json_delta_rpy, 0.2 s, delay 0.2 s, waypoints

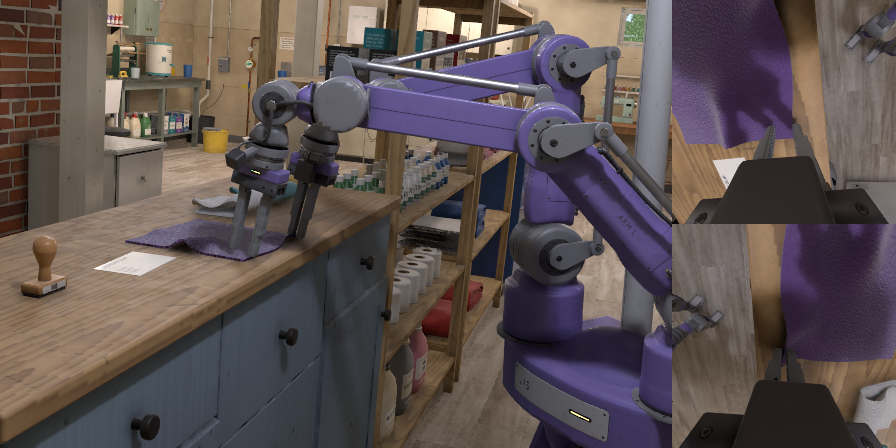R 406 -349 1049, 12 -15 -98, 63 -75 20, 7. L 554 -229 1053, 12 -14 -98, -63 75 -19, 25. Camera 1070 1073 1381, -45 -87 -20, -89 45 8

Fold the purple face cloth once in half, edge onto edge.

{"right": {"position": {"x": 1.5, "y": 0.4, "z": -1.3}, "grip": 0.07}, "left": {"position": {"x": 6.9, "y": -7.6, "z": 0.6}, "rotation": {"roll": 2.8, "pitch": 2.1, "yaw": 0.1}, "grip": 0.47}}
